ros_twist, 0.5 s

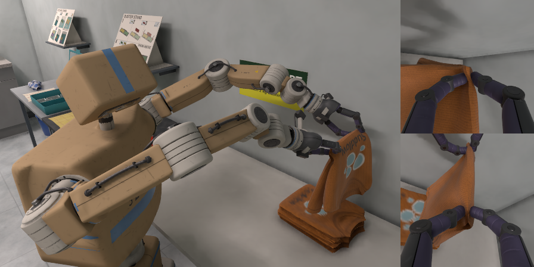R 626 114 1135, 75 47 -47, 66 -54 52, 3, tips 0 -10 144, 0 9 144. L 730 246 1137, 85 -17 -49, 42 -34 84, 1, tips 0 11 145, 0 -7 143. Base. Camera 419 -692 1579, -18 88 -44, 98 17 -5

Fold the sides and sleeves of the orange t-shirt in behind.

right_twist: {linear: {x: 0.000, y: 0.000, z: 0.000}, angular: {x: 0.00, y: 0.00, z: 0.00}}
right_gripper: {position: 0.000}
right_thumb: {thumb_x: 0.000, thumb_y: 0.000, thumb_z: 0.000}
right_index: {index_x: 0.000, index_y: 0.000, index_z: 0.000}
left_twist: {linear: {x: 0.000, y: 0.000, z: 0.000}, angular: {x: 0.00, y: 0.00, z: 0.00}}
left_gripper: {position: 0.000}
left_thumb: {thumb_x: 0.000, thumb_y: 0.000, thumb_z: 0.000}
left_index: {index_x: 0.000, index_y: 0.000, index_z: 0.000}
cmd_vel: {linear: {x: -0.001, y: 0.000}, angular: {z: 0.002}}
